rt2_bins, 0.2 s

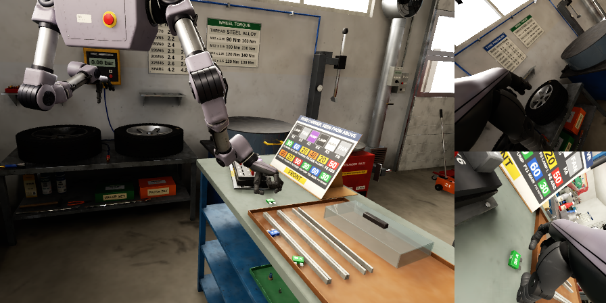R 21 -604 35, -36 -23 -90, 32 -94 11, 26, tips 16 18 108, 23 75 110, 5 44 74, -11 40 66, -27 38 60. L 408 288 310, 47 8 -88, -88 10 -46, 96, tips 15 12 123, 26 -105 124, 5 -106 125, -16 -106 122, -40 -102 103. Base. Camera -1004 -588 508, 94 14 -29, 17 -98 5

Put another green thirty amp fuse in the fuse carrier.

0 128 129 128 128 130 131 186 128 128 128 128 128 128 128 128 128 128 128 128 128 128 128 128 128 128 128 128 128 0 128 128 128 128 128 128 128 128 128 128 128 128 128 128 128 128 128 128
